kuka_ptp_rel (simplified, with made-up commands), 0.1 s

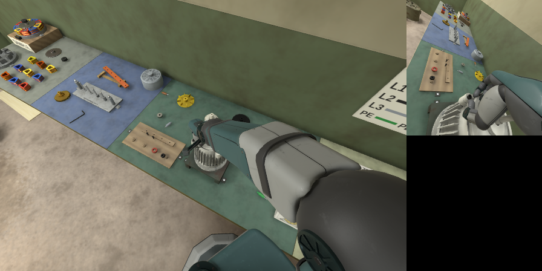R joints -80 25 113 5 -1, 147 548 1002, 1 0 -100, 17 98 0, 4, tips 21 33 106, 18 61 108, 6 43 74. Torso joints 672. Base. Head 58 58. Camera -22 231 1609, 28 45 -85, 85 -53 0

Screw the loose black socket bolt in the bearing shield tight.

PTP_REL {A1 -0.32, A2 0.02, A3 0.00, A4 -0.03, A5 0.22}
GRIP(5.3)
SET_thumb({thumb_x -0.4, thumb_y -0.9, thumb_z -0.3})
